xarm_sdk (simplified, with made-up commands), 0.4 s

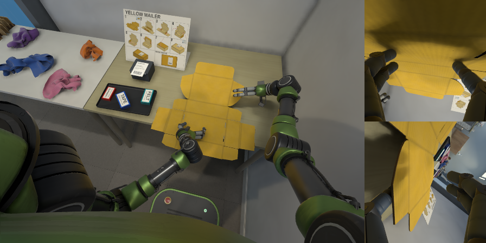R 709 -136 109, -7 92 -38, -63 25 73, 72, tips 0 -47 145, 12 42 146, -12 42 146. L 500 50 21, 75 -21 -63, 21 97 -8, 90, tips 0 54 145, 12 -53 146, -12 -52 147. Base. Camera 95 14 806, 47 12 -87, 24 -97 0
right.set_servo_cartesian([709.5, -136.3, 109.4, 117.3, 34.5, -159.3])
right.set_gripper_position(487)
right.move_thumb(0.0, -46.9, 145.3)
right.move_index(11.5, 42.4, 146.4)
right.move_middle(-11.5, 42.4, 146.4)
left.set_servo_cartesian([500.1, 50.3, 21.0, -173.1, 50.6, 172.9])
left.set_gripper_position(605)
left.move_thumb(0.0, 54.0, 145.2)
left.move_index(11.5, -53.2, 146.0)
left.move_middle(-11.5, -52.4, 147.0)
base.move(0.0, 0.0, 0.0)

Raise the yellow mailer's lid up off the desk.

right.set_servo_cartesian([674.8, -135.1, 136.6, 116.0, 34.0, -149.9])
right.set_gripper_position(451)
right.move_thumb(0.0, -41.0, 145.9)
right.move_index(11.5, 42.7, 146.5)
right.move_middle(-11.5, 42.7, 146.5)
left.set_servo_cartesian([507.1, 47.5, 10.6, -173.3, 53.8, 179.6])
left.set_gripper_position(594)
left.move_thumb(0.0, 52.8, 147.2)
left.move_index(11.5, -52.7, 147.2)
left.move_middle(-11.5, -52.7, 147.0)
base.move(0.2, 0.1, 0.0)
